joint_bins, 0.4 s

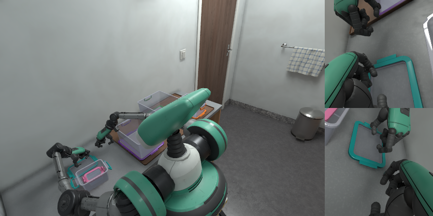R joints 93 9 -83 49 102 -58 -37, 650 41 48, 0 1 -100, 35 94 1, 22, tips 17 21 107, 17 73 108, 6 43 74, -10 41 66, -21 40 60. L joints 73 31 -43 56 84 -80 -58, 651 200 29, 0 0 -100, -35 94 0, 22, tips 17 -21 106, 17 -73 108, 6 -44 74, -10 -40 66, -21 -39 59. Torso joints 193. Base. Camera -251 352 866, 61 -58 -54, -71 -70 -6

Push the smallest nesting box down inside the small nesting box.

127 134 129 135 129 129 128 58 128 128 128 128 128 128 128 128 128 128 128 128 128 128 128 129 127 126 132 126 128 133 60 128 128 128 128 128 128 128 128 128 128 128 128 128 128 128 128 128 128 129
